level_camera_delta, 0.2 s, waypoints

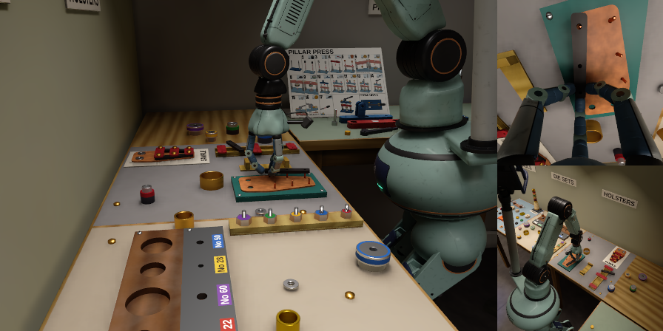R 47 340 936, 1 100 0, -57 1 -82, 17, tips 0 -16 146, 15 9 146, -14 8 146. Base. Camera 379, 0 33 94, 100 0 0

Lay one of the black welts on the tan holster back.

R500506500500500500486t500504498i497496498m502499499 B500500500
